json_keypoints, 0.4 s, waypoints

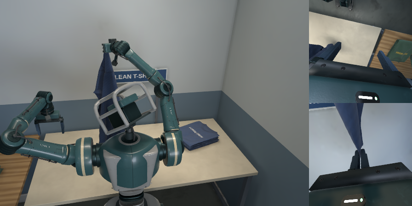R 509 82 1689, 91 38 -17, -39 92 0, 5. L 265 401 1290, 0 0 -100, 0 100 0, 110. Base. Camera -892 84 2045, 87 -19 -46, -19 -98 3
{"right": {"points": [400.7, 35.6, 1709.8, 514.3, 70.3, 1688.9, 504.6, 93.3, 1689.0]}, "left": {"points": [265.4, 401.0, 1410.3, 265.4, 466.0, 1290.3, 265.3, 336.0, 1290.3]}, "base": [0.0, 0.0, 0.000]}

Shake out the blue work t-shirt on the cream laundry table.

{"right": {"points": [402.4, 34.7, 1609.5, 515.8, 70.0, 1588.8, 506.5, 91.9, 1588.9]}, "left": {"points": [265.6, 400.4, 1410.4, 265.6, 465.3, 1290.4, 265.5, 335.3, 1290.5]}, "base": [-0.1, -0.2, 0.000]}
